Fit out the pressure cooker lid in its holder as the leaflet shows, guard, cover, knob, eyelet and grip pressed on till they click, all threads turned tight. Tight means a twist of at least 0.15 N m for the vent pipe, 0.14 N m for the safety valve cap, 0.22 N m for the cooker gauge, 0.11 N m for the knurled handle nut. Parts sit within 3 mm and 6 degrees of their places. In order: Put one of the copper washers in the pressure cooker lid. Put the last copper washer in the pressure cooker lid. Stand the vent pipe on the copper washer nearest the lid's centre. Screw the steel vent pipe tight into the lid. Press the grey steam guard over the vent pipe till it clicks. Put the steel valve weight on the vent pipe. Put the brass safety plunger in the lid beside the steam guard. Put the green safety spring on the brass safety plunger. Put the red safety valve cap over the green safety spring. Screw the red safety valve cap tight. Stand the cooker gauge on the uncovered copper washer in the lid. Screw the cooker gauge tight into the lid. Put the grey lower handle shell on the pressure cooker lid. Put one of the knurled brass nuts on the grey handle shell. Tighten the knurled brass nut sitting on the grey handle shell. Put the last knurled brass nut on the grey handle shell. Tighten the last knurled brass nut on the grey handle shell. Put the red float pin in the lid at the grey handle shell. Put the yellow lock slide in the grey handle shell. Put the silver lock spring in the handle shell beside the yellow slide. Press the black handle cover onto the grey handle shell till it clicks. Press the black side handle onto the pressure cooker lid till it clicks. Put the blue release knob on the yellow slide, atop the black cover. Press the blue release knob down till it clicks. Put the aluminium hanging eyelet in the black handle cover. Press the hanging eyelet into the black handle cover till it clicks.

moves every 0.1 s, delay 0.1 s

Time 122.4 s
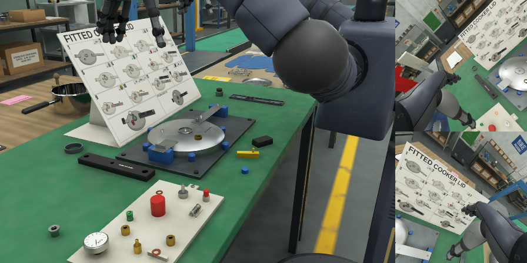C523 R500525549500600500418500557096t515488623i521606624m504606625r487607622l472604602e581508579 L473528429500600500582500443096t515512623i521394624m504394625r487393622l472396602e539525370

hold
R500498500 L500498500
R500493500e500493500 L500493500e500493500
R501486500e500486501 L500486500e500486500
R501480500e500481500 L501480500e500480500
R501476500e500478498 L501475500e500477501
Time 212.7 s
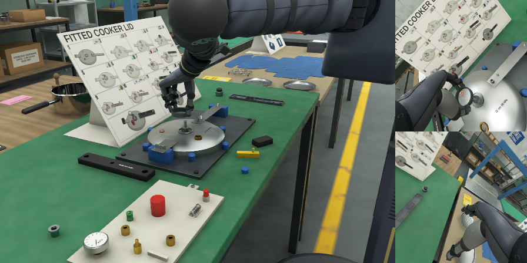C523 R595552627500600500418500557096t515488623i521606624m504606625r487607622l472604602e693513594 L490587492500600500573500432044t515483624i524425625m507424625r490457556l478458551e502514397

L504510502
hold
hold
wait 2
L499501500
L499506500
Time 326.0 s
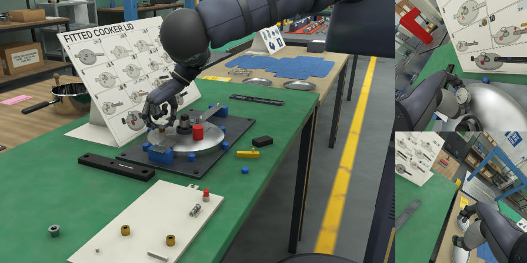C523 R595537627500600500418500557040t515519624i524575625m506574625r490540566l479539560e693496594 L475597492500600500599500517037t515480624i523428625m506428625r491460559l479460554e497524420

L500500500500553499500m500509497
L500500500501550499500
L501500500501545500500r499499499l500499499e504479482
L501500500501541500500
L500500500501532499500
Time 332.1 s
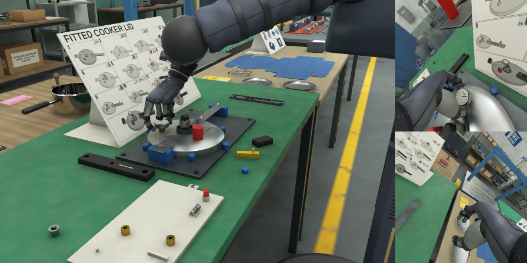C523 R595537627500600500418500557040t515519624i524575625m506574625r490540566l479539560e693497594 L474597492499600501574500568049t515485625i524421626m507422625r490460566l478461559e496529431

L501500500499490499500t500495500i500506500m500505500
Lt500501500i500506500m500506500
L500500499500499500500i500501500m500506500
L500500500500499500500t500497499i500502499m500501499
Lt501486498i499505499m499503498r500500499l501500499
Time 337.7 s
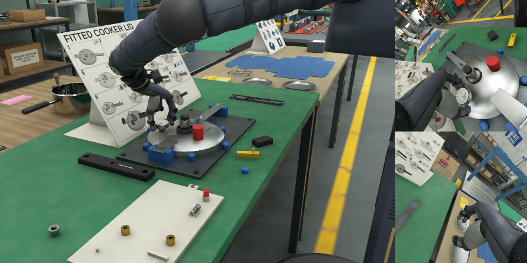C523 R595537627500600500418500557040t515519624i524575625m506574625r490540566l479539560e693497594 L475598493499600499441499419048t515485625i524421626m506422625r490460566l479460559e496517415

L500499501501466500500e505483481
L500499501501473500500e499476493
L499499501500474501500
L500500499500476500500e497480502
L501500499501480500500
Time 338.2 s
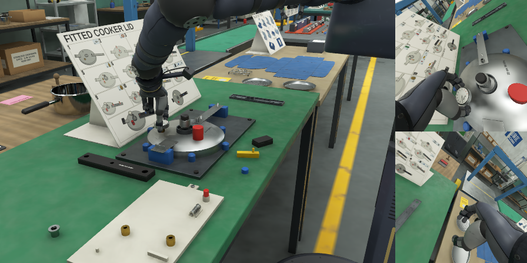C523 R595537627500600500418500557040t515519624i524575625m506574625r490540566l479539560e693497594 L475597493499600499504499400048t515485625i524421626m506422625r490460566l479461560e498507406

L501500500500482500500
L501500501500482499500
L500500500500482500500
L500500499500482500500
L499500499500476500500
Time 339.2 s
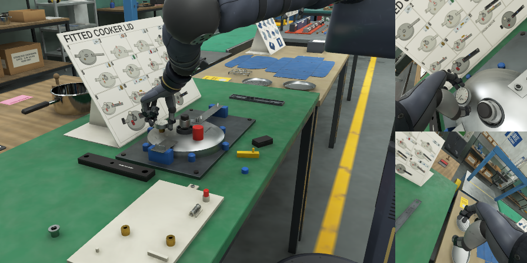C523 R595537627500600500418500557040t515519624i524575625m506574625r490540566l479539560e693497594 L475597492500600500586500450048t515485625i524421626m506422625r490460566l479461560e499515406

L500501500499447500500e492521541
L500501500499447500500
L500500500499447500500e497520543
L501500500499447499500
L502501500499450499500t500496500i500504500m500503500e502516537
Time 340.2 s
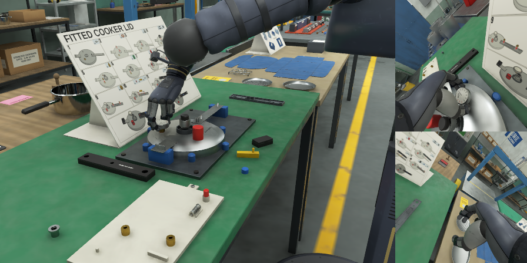C523 R595537627500600500418500557040t515519624i524575625m506574625r490540566l479539560e693496594 L475597492499600500554501584040t515481625i524427626m506426625r490460566l479461560e496531437

L500500500500500500500t502481496i498509498m500507498r500500497l501500497
Lt502477494i499511497m500509497
Lt502477494i499513497m500511497r500500497l501499497
Lr500500497
Ll500500498
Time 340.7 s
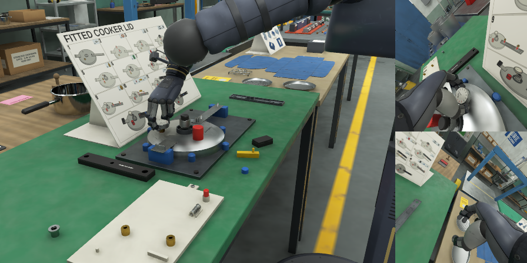C523 R595537627500600500418500557040t515519624i524575625m506574625r490540566l479539560e693496594 L475597492500600500554500584037t515479624i524428625m506427625r490460563l479461556e496531437

Lr500500497l500500498
L499499499
Lr500499497l500499498
hold
hold
L499499499500522500500m500509497r499499498l500499499
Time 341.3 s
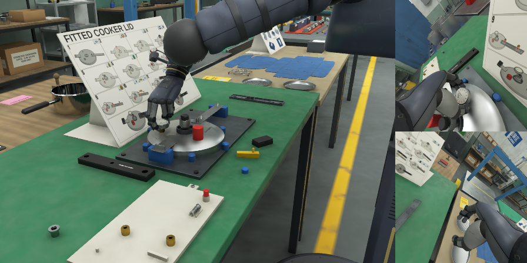C523 R595537627500600500418500557040t515519624i524575625m506574625r490540566l479539560e693496594 L475597492500600500554500584036t515480624i525429625m506428625r490459558l479460553e496531437

L499499499500545500500
L500499499500552500500e497480464
L500499499500553500500i498511497r500498499l500499499
L500499500500553500500
L500499500501553500500e506478458
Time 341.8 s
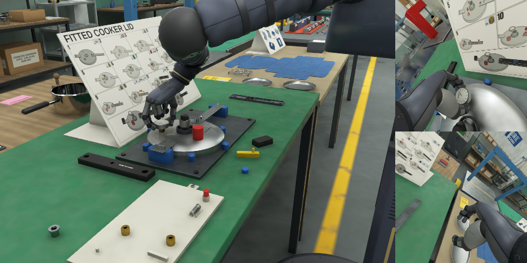C523 R595537627500600500418500557040t515519624i524575625m506574625r490540566l479539560e693497594 L475597492500600500596500526037t515480624i525429625m506428625r490458556l478458551e496524422

L500499500501553500500
L500499499501552500500
L500499499501548500500e507481476
L500500500501543500500
L500499500501536500500
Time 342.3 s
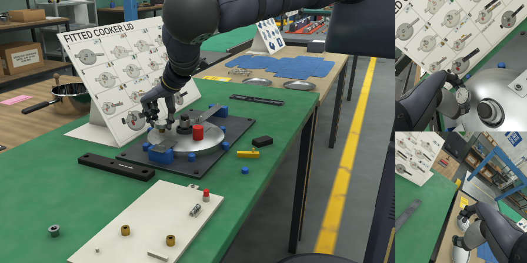C523 R595537627500600500418500557040t515519624i524575625m506574625r490540566l479539560e693497594 L475597492500600499576499435037t516479624i524428625m506428625r490457556l478458551e500513404

L500499500501527500500
L500499500500521500500
L501499500500518500500e493482511
L500499500500517500500e493483512
L499499499500517500500e496493508
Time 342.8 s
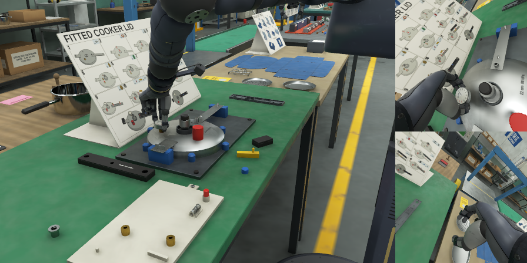C523 R595537627500600500418500557040t515519624i524575625m506574625r490540566l479539560e693497594 L475598492500600499534500406037t515479624i524428625m506427625r490457556l478458551e498505405

L499499500500518500500
L500499500500521500500e503515496
L500499500500523500500
L500499500500523500500e503521499
L500499500500524500500
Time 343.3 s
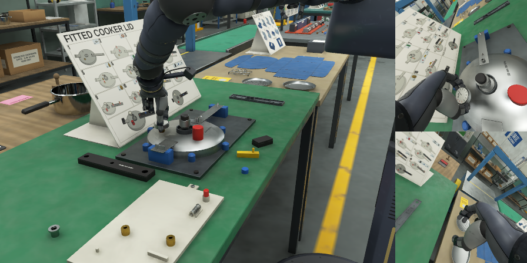C523 R595537627500600500418500557040t515519624i524575625m506574625r490540566l479539560e693497594 L475598492500600499502499400037t516479624i524428625m506427625r490457556l478458551e498508406

L500499500500532500500
L500499500500542500500
L500499500500549499500
L500499500500552500500
L500499500500540500500
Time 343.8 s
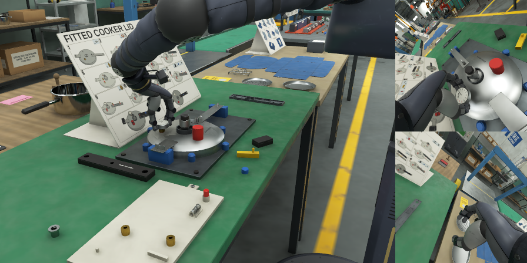C523 R595537627500600500418500557040t515519624i524575625m506574625r490540566l479539560e693497594 L475598492499600500442500418037t516479624i524428625m506427625r490457556l478458551e495517417

L500499500499519500500t501479495
L500499499499506500500t500490498i499506499m500505499
L500499499499503500500t500501500i500499500m500499500
Lt500502500i500498500m500498500
Lt500502500i500497500m500497500
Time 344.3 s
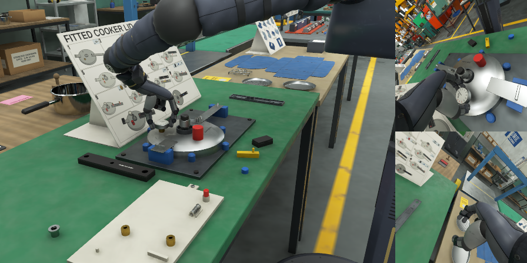C523 R595537627500600500418500557040t515519624i524575625m506574625r490540566l479539560e693497594 L475597492500600500411500455038t515480624i524427625m506427625r490457556l478458551e493519427

Lt500503500i500497500m500497500
Lt500504500i500496500m500496500r500502502l500501502
Lt500503500m500498500r500501504l500501503
L500500500500487500500i499498500r500502507l501502506
L500500500500466501500l501501503e506494468
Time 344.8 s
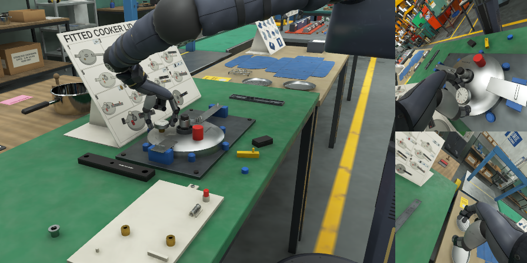C523 R595537627500600500418500557040t515519624i524575625m506574625r490540566l479539560e693497594 L475597493500600500412500452048t515485624i525422625m506422625r490458559l478459553e493519427

L500500499500453501500r500500504l501502503
L501500498501449500500r500500502l501501503e511489458
L501499499502454500500r500500502
L500499501501462500500l500500502e506484478
L500500502500467500500r500500502e500477491
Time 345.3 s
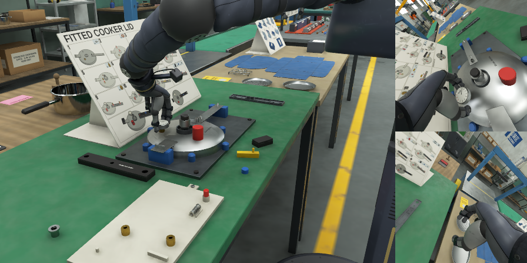C523 R595537627500600500418500557040t515519624i524575625m506574625r490540566l479539560e693497594 L475597492500600500477500403049t515485624i524421625m506422625r490459565l479461559e498514408

L500500501500471500500r500501501l500500501e497475499
L500499500501477500500
L501499499501482500500
L501500499500483500500
L500500500500483500500
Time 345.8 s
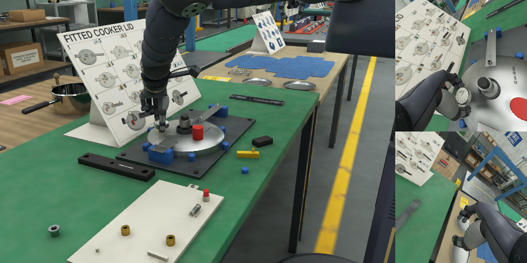C523 R595537627500600500418500557040t515519624i524575625m506574625r490540566l479539560e693496594 L475597492500600500522500403049t515485624i524421625m506422625r490460566l479461560e498504406

L500500501500483500500
L500500500499479500500
L499500499500472500500e504514495
L499500499500467500500
L499499501500463500500
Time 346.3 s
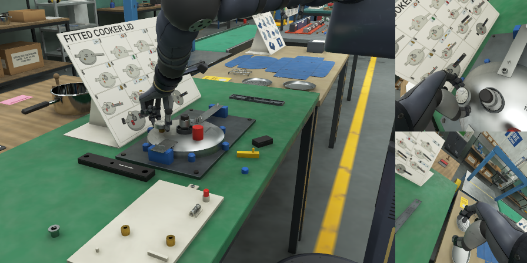C523 R595537627500600500418500557040t515519624i524575625m506574625r490540566l479539560e693497594 L475597492500600500561499421049t515485624i524421625m506422625r490460566l479461560e500509403

L499500501500456501500
L500500501500451501500
L500500501500449500500e491519535
L500500500500449500500
L500500500499449500500e494519542
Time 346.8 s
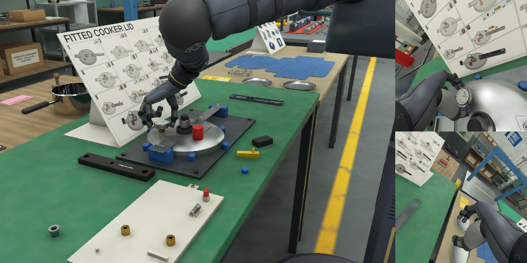C523 R595537627500600500418500557040t515519624i524575625m506574625r490540566l479539560e693497594 L474597492500600501600500497049t515485624i524421625m506422625r490460566l479461560e497519413

L501501500499449499500
L501501500499449499500e499517540
L501501500499449499500
L501500500499449499500
L501500500499458499500t500495500i500505500m500505500e504512525
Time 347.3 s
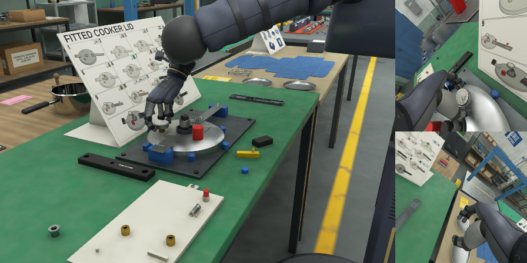C523 R595537627500600500418500557040t515519624i524575625m506574625r490540566l479539560e693496594 L475597492499600501558500582049t515485624i524421625m506422625r490460566l479461560e496529434

L501500500499478500500
L500500500500493500500i500505500m500505500
L500500499500498500500t500501500i500505500m500505500
L500500499500499500500i500505500m500501500
Li500506500
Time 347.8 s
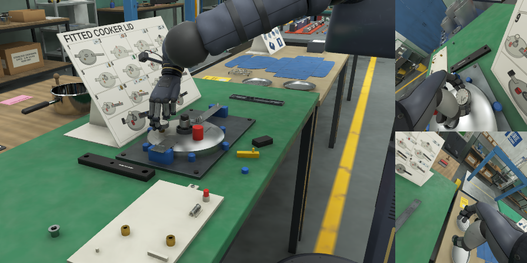C523 R595537627500600500418500557040t515519624i524575625m506574625r490540566l479539560e693497594 L475597492499600500530500595040t515483624i524428626m506428626r490460566l479461560e497533440

Lt500494499i500502499m500503499
Lt501482497i499507498m500509497r500499498l500500498
Lt501479496i499508498m500510497r500500497l501500497
Lt501479496i499510498m500510497r500500497
Lt501479496i499511498m499511497r500500497l501499497
Lt501479495r500500497
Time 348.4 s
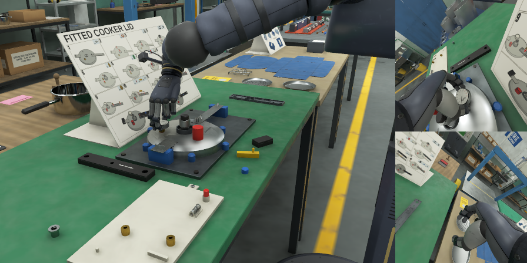C523 R595537627500600500418500557040t515519624i524575625m506574625r490540566l479539560e693497594 L475597492500600500530500595037t515481624i524430625m507428625r490460563l479461557e497533440

Lr500500497l500500498
Lt501478495i498511497r500500497l500500498
hold
Lt502477494m500511496r500499497l500499498
Lt502476494i499512497m500512496l500499498
hold
Lt502475494r499499499l500499499
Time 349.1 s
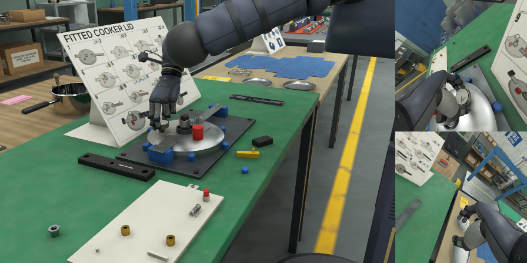C523 R595537627500600500418500557040t515519624i524575625m506574625r490540566l479539560e693497594 L475597492500600500530500595036t515481624i524430625m506429625r490459557l479459552e497533440

L500500500500502500500t502474493i498513496l500499499
L500500500500518500500m500513496r500499499
L500500500500537500500t502473492r500498499
L500500500500546500500i498514496m500514495e495484474
L500500500500547500500t502471492i498515496
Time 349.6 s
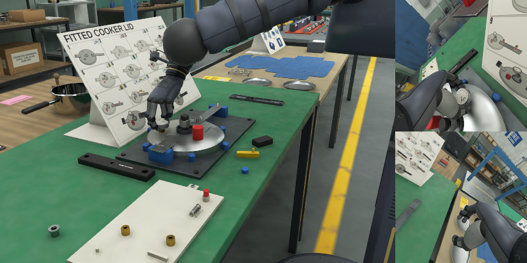C523 R595537627500600500418500557040t515519624i524575625m506574625r490540566l479539560e693497594 L475597492500600500563500578036t516480624i524430625m506429625r490457556l478458551e496531436

L500500500500547500500t501470491m500515494
L500500500500548500500m500515495e501483464
L500500499500548500500
L500500499500547500500e505480463
L500500499501547500500
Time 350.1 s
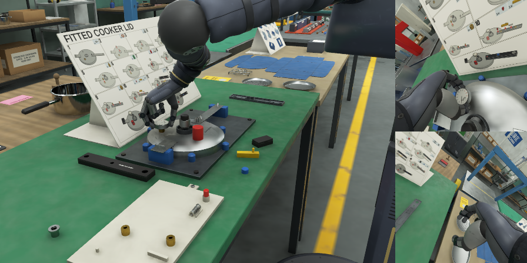C523 R595537627500600500418500557040t515519624i524575625m506574625r490540566l479539560e693497594 L475597493500600499600500497036t516480624i523430625m506429625r490457556l478458551e496522418

L500500499501547500500
L500500499500546500500
L499500499500544499500e504482484
L499500499501530499500
L499500499501511500500
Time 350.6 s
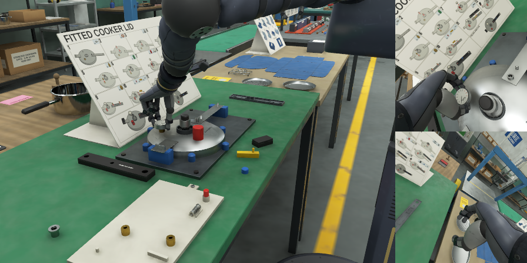C523 R595537627500600500418500557040t515519624i524575625m506574625r490540566l479539560e693497594 L475597493500600499563499423036t516480624i523429625m506429625r490457556l478458551e500512404

hold
hold
L499500499500506500500
L499500499500513500500
L499500499500515500500e496487505
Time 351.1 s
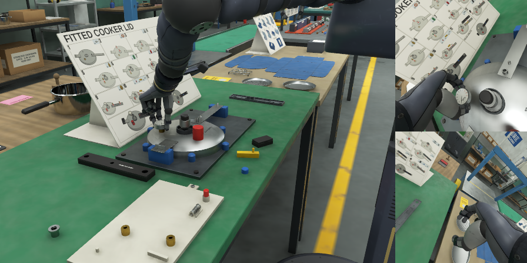C523 R595537627500600500418500557040t515519624i524575625m506574625r490540566l479539560e693497594 L475597493500600500554500416036t516480624i523429625m506429625r490457556l478458551e500510403

L499500499500515500500
L499500500500515500500t499471492
L499500499500515500500e496491507
L499500499500515500500e497495506
L499500499500515500500e499500502
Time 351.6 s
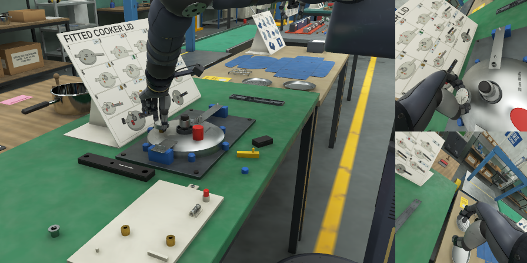C523 R595537627500600500418500557040t515519624i524575625m506574625r490540566l479539560e693497594 L475597493500600500528500404036t516480624i523429625m506429625r490457556l478458551e498504406

L499500499500515500500
L499500499500516500500
L499500499500516500500
L499500499500516500500
L499500500500516500500t496471491
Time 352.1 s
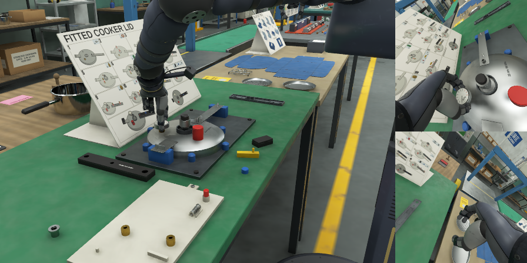C523 R595537627500600500418500557040t515519624i524575625m506574625r490540566l479539560e693497594 L475597493499600500500500400036t518480624i523429625m506429625r490457556l478458551e498506406

L499500500500516499500
L500500499500516499500
L500500499500516500500
L500500499500516500500t494471491i499517496
L500500499500516500500
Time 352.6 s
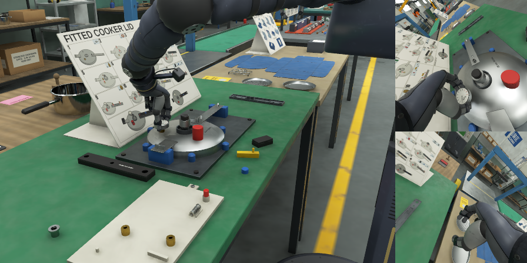C523 R595537627500600500418500557040t515519624i524575625m506574625r490540566l479539560e693497594 L475597493500600500471500404036t519480624i523428625m506429625r490457556l478458551e497511409

L500500499500516500500t492471491
L500500499500516500500
L500500499500513500500t490472491
L499500500500509500500
L499500500500507500500t488472491
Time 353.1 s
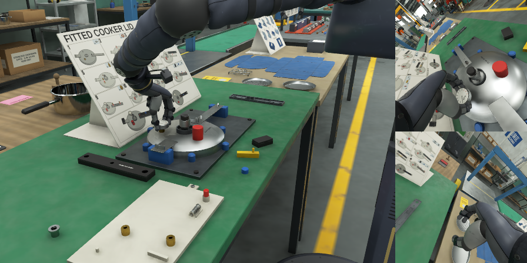C523 R595537627500600500418500557040t515519624i524575625m506574625r490540566l479539560e693497594 L475597492500600500449500414035t520479624i523429626m505429625r490457556l478458551e496514413

L499500500500506500500
L499500500500506500500
L499500500500507500500t487472490
L499500500499507500500e498498507
L500500500499507500500
